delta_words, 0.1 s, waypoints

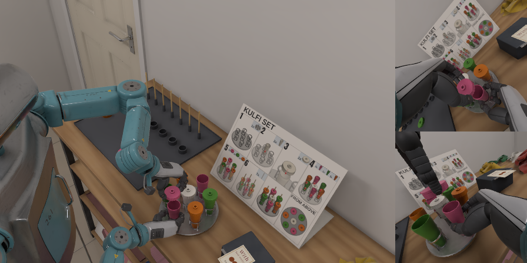R -71 1015 733, 23 44 87, 97 0 -26, 15, tips 16 26 124, 16 68 125, 6 44 68. L -71 916 743, 0 100 -1, -82 0 -57, 42, tips 15 -17 124, 21 -74 125, 4 -74 125. Base. Camera 1083, 0 67 74, 100 -1 0

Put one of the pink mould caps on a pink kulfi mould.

R down 1 tipaway 0 close 15t502522493i503479493m500500497 L right 2 down 21 near 8 ccw 7 close 14t501487498i500509498m500504499 B500500500
